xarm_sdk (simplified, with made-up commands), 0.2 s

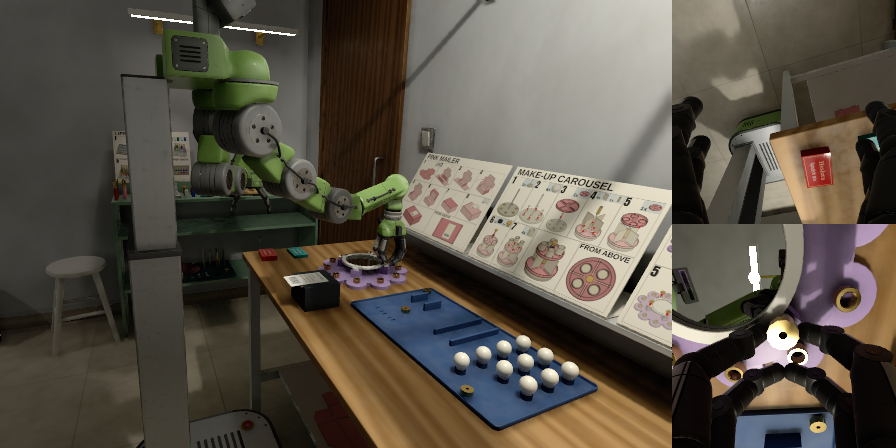R 616 27 66, 0 0 -100, 100 -1 0, 21, tips 19 -19 147, 18 18 147, -18 7 143, -18 -7 143. L 269 564 151, 0 0 -100, 95 -31 0, 126, tips 18 74 147, 18 -74 147, -18 -74 147, -18 74 147. Base. Camera -130 -1120 539, 41 88 -25, 91 -42 4
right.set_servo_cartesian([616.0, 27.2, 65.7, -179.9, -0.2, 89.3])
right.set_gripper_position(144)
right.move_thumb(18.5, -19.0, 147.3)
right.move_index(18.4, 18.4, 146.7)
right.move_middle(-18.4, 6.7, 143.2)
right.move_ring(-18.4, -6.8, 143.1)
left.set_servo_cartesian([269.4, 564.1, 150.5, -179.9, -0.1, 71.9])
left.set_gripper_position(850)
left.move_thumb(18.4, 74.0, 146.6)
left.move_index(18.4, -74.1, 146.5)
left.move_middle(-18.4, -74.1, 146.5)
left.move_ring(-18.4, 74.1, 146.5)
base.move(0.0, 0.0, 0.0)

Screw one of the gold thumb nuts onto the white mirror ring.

right.set_servo_cartesian([618.6, 26.7, 65.7, -179.8, -0.1, 96.0])
right.set_gripper_position(156)
right.move_thumb(18.5, -19.2, 147.1)
right.move_index(18.4, 19.1, 146.6)
right.move_middle(-18.4, 7.4, 142.9)
right.move_ring(-18.4, -7.5, 142.9)
left.set_servo_cartesian([269.5, 563.9, 150.7, -179.8, -0.2, 71.9])
